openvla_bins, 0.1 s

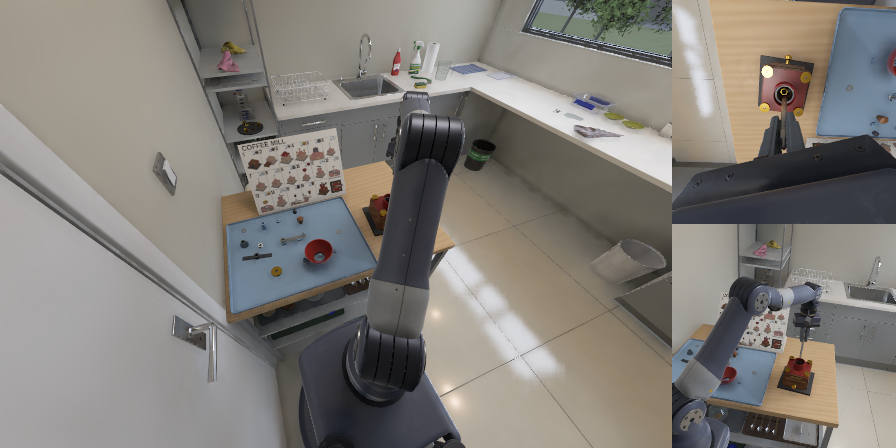R 220 -188 801, 0 65 76, -78 48 -41, 9. Base. Camera 748, 0 -64 -76

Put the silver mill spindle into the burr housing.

128 133 134 128 129 127 1 128 128 128
